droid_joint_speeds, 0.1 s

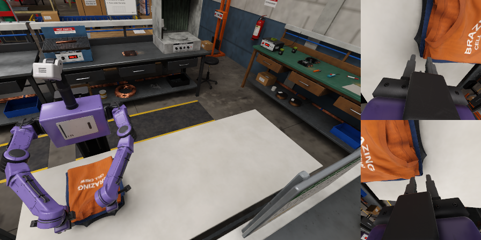R joints 104 4 56 41 -12 -112 -24, 610 -99 959, -23 0 -97, 97 0 -23, 28. L joints 99 8 72 42 75 119 82, 610 102 959, -23 0 -97, -97 0 23, 28. Torso joints 730. Base. Camera 1061 200 1909, -65 36 -67, 43 90 7

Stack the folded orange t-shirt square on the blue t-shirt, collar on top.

[0.21, 0.10, -0.01, 0.26, -0.05, 0.09, 0.06, 0.71, 0.14, 0.15, 0.08, 0.27, -0.01, -0.06, 0.16, 0.70, 0.000, 0.000, 0.000, 0.00]
